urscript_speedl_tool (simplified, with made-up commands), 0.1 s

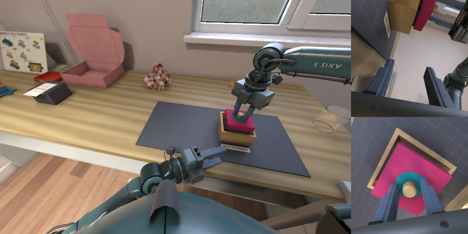R 247 324 356, -1 100 1, 54 1 -84, 34. L 135 355 204, 95 2 33, 0 -100 6, 49. Base. Head -3 43. Camera 425, 0 68 73, 100 0 0

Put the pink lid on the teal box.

right: speedl(in_tool([0.003, -0.002, -0.024, 0.00, 0.00, 0.00]), a=5)
right: rq_move(177)
left: speedl(in_tool([0.000, 0.000, 0.000, 0.00, 0.00, 0.00]), a=5)
left: rq_move(142)
set_base([0.000, 0.000, 0.00])
set_head([0.00, 0.00])
